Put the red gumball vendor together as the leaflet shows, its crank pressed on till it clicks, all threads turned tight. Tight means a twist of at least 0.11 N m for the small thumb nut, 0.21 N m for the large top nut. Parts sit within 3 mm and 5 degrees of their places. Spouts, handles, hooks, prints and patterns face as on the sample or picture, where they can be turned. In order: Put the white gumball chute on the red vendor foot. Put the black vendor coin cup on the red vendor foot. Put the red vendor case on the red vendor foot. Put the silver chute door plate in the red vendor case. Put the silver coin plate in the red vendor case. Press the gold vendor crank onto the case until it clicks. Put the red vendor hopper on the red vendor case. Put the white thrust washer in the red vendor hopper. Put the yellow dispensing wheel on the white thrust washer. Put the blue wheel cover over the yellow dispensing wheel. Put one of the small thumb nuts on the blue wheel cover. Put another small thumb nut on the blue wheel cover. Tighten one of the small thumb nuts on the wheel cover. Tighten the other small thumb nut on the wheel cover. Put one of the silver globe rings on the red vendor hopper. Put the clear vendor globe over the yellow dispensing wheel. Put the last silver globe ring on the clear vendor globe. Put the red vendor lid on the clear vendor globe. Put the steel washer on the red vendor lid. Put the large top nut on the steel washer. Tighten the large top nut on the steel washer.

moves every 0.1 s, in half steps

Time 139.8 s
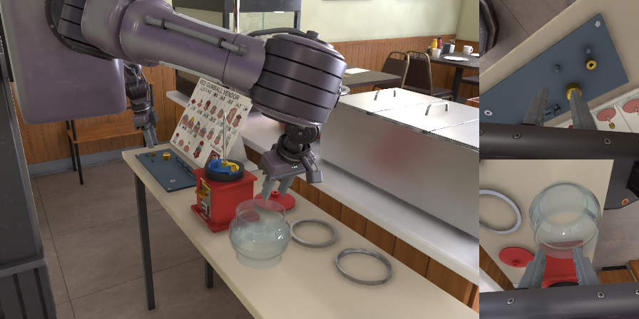C522 R524604460478591536415500448037e522518366 L422632603522598502510495599030e367508564

L474546577492476494500e554534519
L478538557493480496500e547534513
L486524541495486497500
L490510519
L497500505
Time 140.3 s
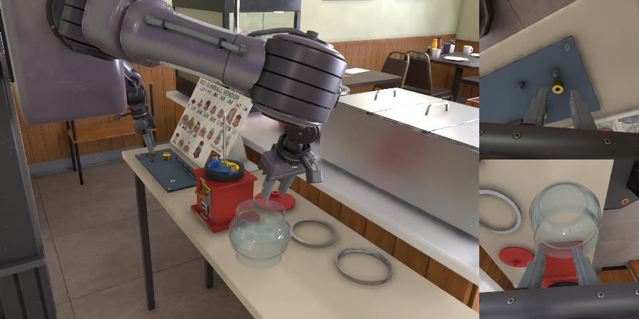C522 R524604460478591536415500448037e522518366 L418639615524597500497501600030e377515567

hold
hold
hold
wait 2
L501496496
L500496494
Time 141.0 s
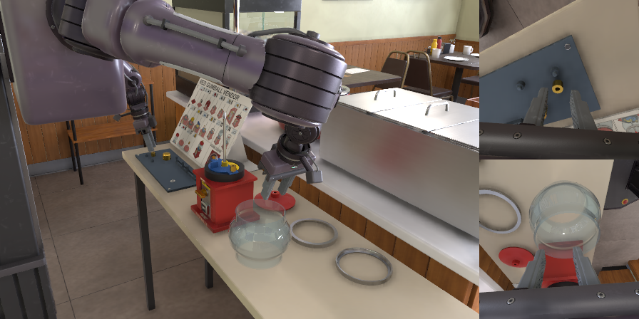C522 R524604460478591536415500448037e522518366 L418639615524597501497500600030e377515567

hold
hold
hold
L503512495
L505526495
L505526497
